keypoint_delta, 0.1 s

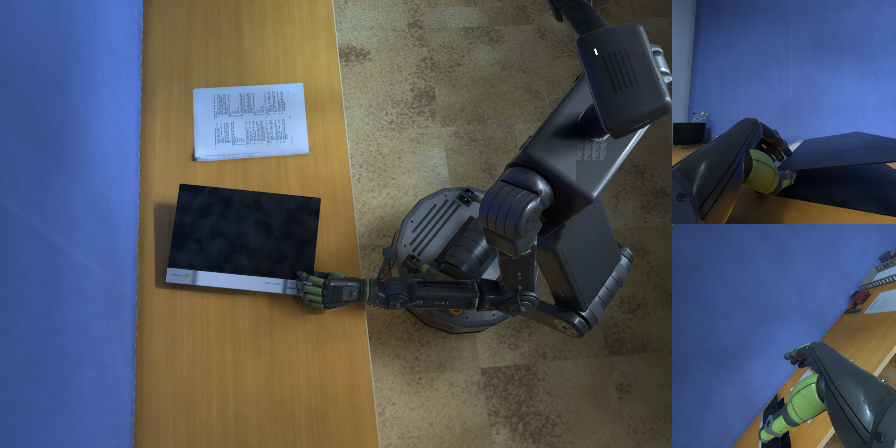R 313 901 859, -64 9 -76, -77 1 64, 96, tips 15 -12 123, 21 106 124, 4 106 125, -13 107 122, -28 104 102. L 3 1321 302, -82 43 38, 57 71 41, 16, tips 14 -30 125, 21 -61 125, 4 -62 125, -13 -63 122, -27 -64 109. Camera 2112, 5 95 31, 100 -6 0

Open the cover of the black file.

R500500500 L501502491495476515501487512t502495499i500500500m500500500r500502499l500500500
